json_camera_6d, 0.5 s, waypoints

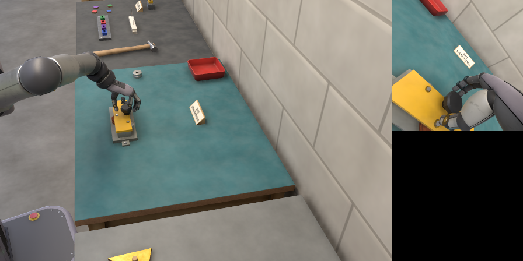R -235 -76 1362, -3 80 60, 99 -5 11, 45, tips 11 9 104, 20 67 105, 4 67 106, -8 35 49. Base. Camera 830, 1 -80 -60
{"arm": {"position": [-0.235, -0.076, 1.362], "rotation": [-0.118, -0.599, 0.792, 0.993, -0.051, 0.109], "gripper": 0.045, "thumb": [0.011, 0.009, 0.104], "index": [0.020, 0.067, 0.105], "middle": [0.004, 0.067, 0.106], "ring": [-0.008, 0.035, 0.049]}, "base": [0.000, 0.000, 0.000]}

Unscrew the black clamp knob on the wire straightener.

{"arm": {"position": [-0.234, -0.077, 1.362], "rotation": [0.918, -0.229, 0.325, 0.397, 0.557, -0.730], "gripper": 0.047, "thumb": [0.013, 0.010, 0.104], "index": [0.020, 0.069, 0.105], "middle": [0.006, 0.069, 0.105], "ring": [-0.008, 0.034, 0.055]}, "base": [0.000, 0.000, 0.000]}
